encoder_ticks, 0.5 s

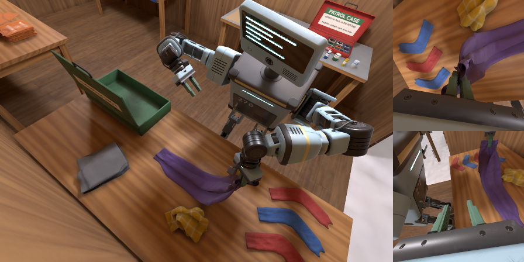R joints -37 85 85 130 145 -72 -53, 317 -264 310, 0 82 -57, 100 0 0, 40. L joints 151 19 -118 87 -70 83 25, 559 141 251, 14 20 -97, -53 -81 -25, 7. Torso joints 402. Base. Camera 923 78 941, -53 -26 -81, -57 81 11
1624,3014,3017,3527,3703,1226,1443,40,3763,2268,701,3043,1246,2996,2333,7,402,0,0,2048

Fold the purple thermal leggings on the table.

1624,3014,3017,3528,3702,1226,1443,40,3762,2268,701,3041,1246,2996,2333,6,402,0,0,2048
